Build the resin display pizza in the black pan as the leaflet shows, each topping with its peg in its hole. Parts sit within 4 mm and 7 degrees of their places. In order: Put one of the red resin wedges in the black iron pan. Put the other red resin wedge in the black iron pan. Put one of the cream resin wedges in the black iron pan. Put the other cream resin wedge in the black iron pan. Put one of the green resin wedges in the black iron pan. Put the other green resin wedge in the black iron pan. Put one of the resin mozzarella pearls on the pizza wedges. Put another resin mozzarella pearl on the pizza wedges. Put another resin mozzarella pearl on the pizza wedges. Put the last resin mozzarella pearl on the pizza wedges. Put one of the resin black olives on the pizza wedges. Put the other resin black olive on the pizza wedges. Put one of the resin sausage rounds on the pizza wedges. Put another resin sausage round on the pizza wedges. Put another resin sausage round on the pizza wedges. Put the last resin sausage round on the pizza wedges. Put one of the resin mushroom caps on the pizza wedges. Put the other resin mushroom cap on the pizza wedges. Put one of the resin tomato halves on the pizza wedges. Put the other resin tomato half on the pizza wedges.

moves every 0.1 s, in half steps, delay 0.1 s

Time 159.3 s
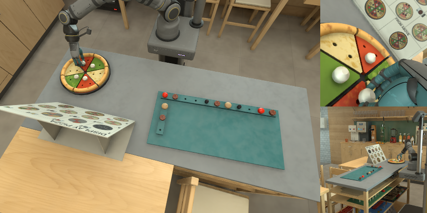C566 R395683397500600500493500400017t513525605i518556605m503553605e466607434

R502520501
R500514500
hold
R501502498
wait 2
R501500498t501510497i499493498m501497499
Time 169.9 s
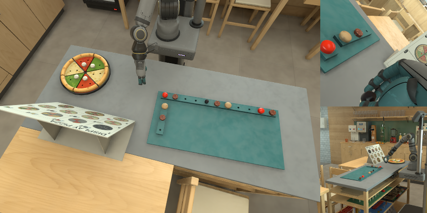C566 R479675363501600500493500400011t513527604i519551605m503550605e509582444

R356500537e472518446
R356500537e466524438
R356500536
R356500537
R356500537
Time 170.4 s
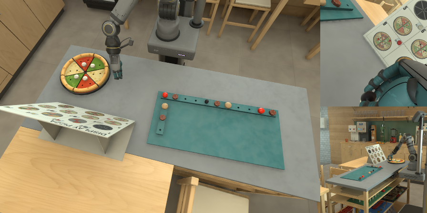C566 R449675371500600500494500400011t513527604i519551605m503550605e502586433

R356502537
R358504538
R372514534
R397524526
R430528517
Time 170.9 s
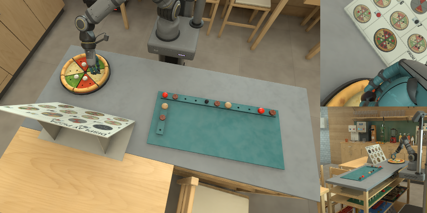C566 R417676380501600500494500400011t513527604i519551605m503550605e483598423

R462520510
hold
Rt502512497i498491497
hold
hold
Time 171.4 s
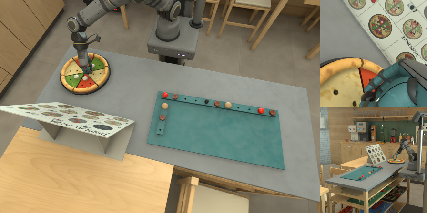C566 R410679382500600500494500400012t513527604i518552605m503550605e479602422

hold
hold
R502498499
hold
hold
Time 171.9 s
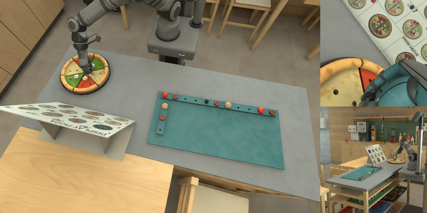C566 R410679382500600500493500400012t513527605i517552605m503550605e479601422

hold
R502510499
R502522499
R502528499
R501528498
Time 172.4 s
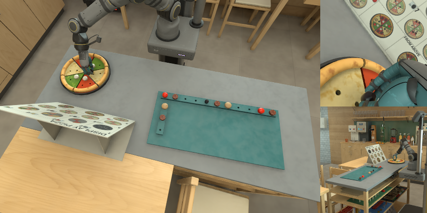C566 R411682381500600500494500400012t513527605i517552605m503550605e479602421

R501524498e496512491
R500520500t501513496m501498500e496510491
hold
R501508498
hold
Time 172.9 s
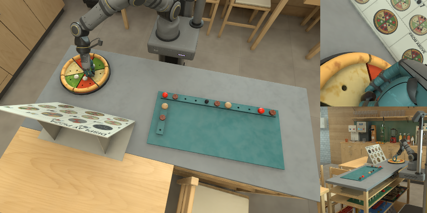C566 R411685381500600500493500400012t513527605i517552605m504550605e478604420

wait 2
Rt500510497i500493498
R500498500t500503499i500498499m500499499
Rt500499500i500501500m500501500
R500496500t500499500i500501500m500502500
R500490500t500498500i500502500m500502500
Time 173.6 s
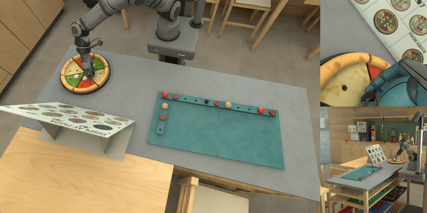C566 R411685381500600500494500400014t513525605i517552605m504551605e478604420

R500480500t500498500i500502500m500503500
R501464498t500495500i500506500m500506500
R505454497t500492500i500509500m500510500
R523454492i500507500
R550460485
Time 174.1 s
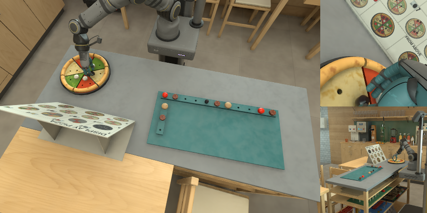C566 R411681381500600500494500400025t513520605i517558606m504557605e480602421

R584474476
R613486468i501500500
R629496464
R636498462
R636500462
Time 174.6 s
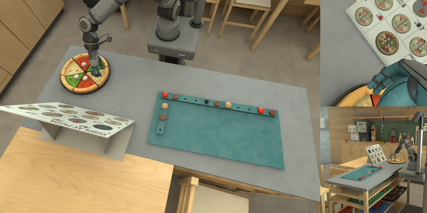C566 R428675376499600500493500400034t513516605i518562606m504563605e492592426

R636500462
R636500462
R638500461
R638500461
R636500460
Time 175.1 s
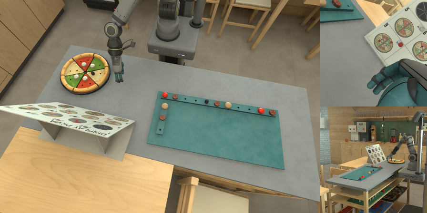C566 R459675367500600500493500400034t513516605i518562606m504563605e506584438

R636500462
R636498462
R636498462
R636498460
R636498460
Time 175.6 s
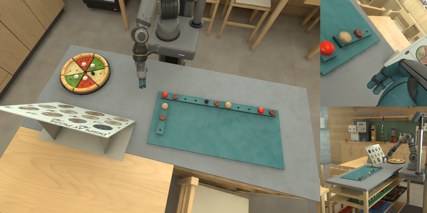C566 R485676360500600500493500400034t513516605i518562606m504563605e510582443

R636498460
R636498460e546506484
R638498461
R638498461
R638498461
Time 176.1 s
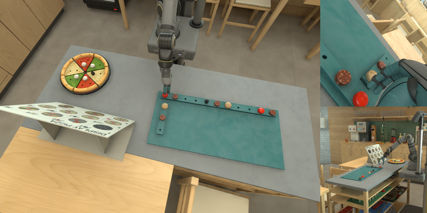C566 R516676350500600501494500400034t513516605i518562606m504563605e521583439

R638498463
R636500462
R636500462
R631504463
R613510470
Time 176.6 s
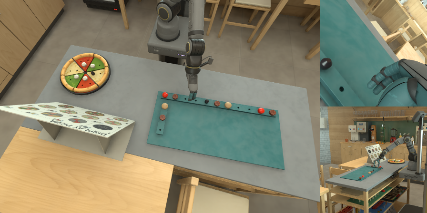C566 R545675342500600500493500400034t513516605i518562606m504563605e538590435

R590514476
R554512486
R527506493
R507502498
hold
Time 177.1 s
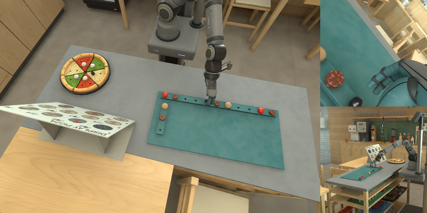C566 R559678338500600500493500400034t513516605i518562606m504563605e545594433

hold
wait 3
R496498501
R494498500
hold
hold
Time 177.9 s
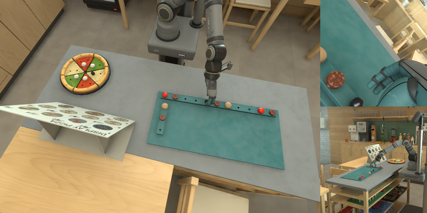C566 R559678338500600500493500400034t513516605i518562606m504563605e545594433

R498500499
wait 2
R498514499t500506500i500494500m500495500
R500528500
R500536500t500506500i500494500m500495500
R500534500t500506500i500494500m500495500
R498526501t500505500i500494500m500495500
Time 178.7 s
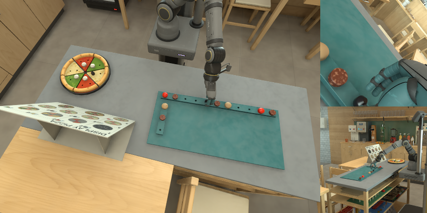C566 R559681338500600500494500400024t513521605i518557606m504558605e546595431

R498518499t500505500i500494500m500495500
R498510499t500505500i500493500m500495500
Rt500500499i500499500m500495500
Rt500500499m500495500
hold
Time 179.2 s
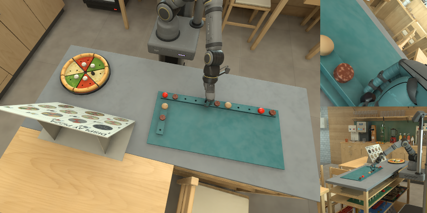C566 R559685338500600500493500400014t513525605i518551607m504551606e547597430

Rt501509498i499493498m500499499
Rt501514497i499490497m500499498
R498494501t501518495i499488496m500497498
R498482501
R491466502t502515496
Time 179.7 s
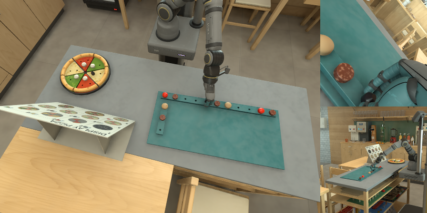C566 R559685338500600500493500400012t512526605i518550606m504550605e547597430

R478450504500502500500i499488496
R449446512500504500500m500495498
R412456523500508500500
R382474533500510500500
R364488538501512498500
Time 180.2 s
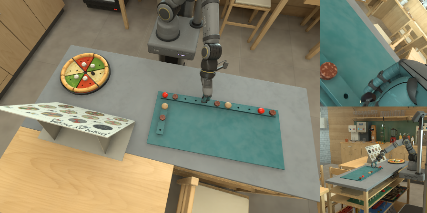C566 R552676340500600500492500400011t512526605i518550606m503550605e542592434

R360496539501512498500
R357498540502512501500
R357500540502512501500
R357500540502514501500
R358500538500514500500
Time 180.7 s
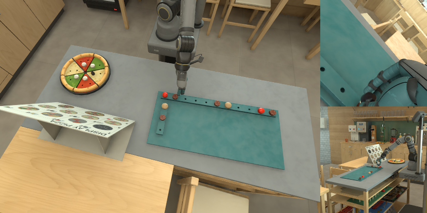C566 R521675349501600500482500402011t512526605i518550606m503550605e524584440

R358500538500512500500
R357500540502512501500
R357500540502512501500
R358500538501512502500
R358500538499512502500
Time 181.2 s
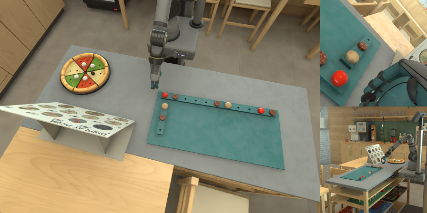C566 R495675357501600500474500403011t512526605i518550606m503550605e514582444

R356500537499512502500
R356500537500512500500
R356500537500512500500
R356500537500512500500
R355500539499512502500e477516450
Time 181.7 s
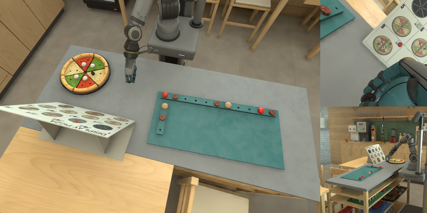C566 R466675365501600500466500406011t512526605i518550606m503550605e509582442

R355500539499512502500
R358500538499512502500
R358500538499512502500
R357500540499514502500
R359500540499514502500
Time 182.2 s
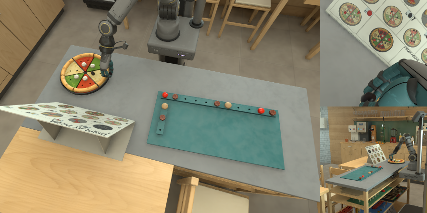C566 R436675373501600500458500409011t512526605i518550606m503550605e502587431

R359500540500514500500
R360500539500512500500
R360502539500512500500
R360504539499512502500e412568474
R374512534499512502500
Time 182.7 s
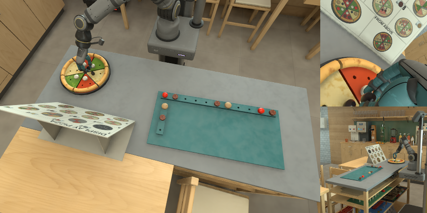C566 R407675382501600500450501414011t512526605i518550606m503550605e487597422

R398524529
R430526519499506502500
R462518510
hold
hold
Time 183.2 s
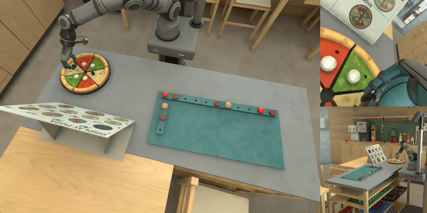C566 R386679388501600500445500417011t512526605i518550606m503550605e472609420

hold
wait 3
R502500499
hold
hold
hold
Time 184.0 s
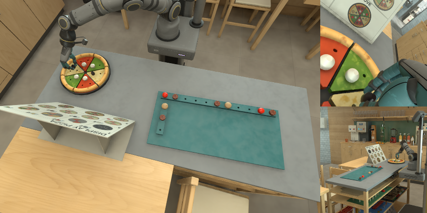C566 R386679388500600500445500417011t512526605i518550606m503550605e473609420

hold
R504510501
R503522503
R503528503
R501528502
R500524500
